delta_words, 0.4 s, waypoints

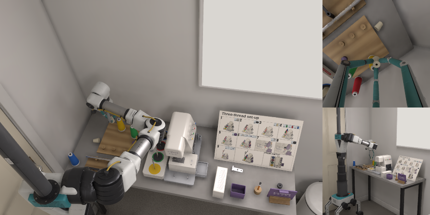R -424 1374 1073, -4 99 13, -18 -14 97, 18, tips 0 -15 198, 14 8 199, -14 7 199. Base. Camera 2281, -7 77 64, 100 9 0

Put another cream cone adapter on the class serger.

R right 96 up 44 near 89 tipnear 1 ccw 4 close 15t500511497i483489493m517494494 B500500500
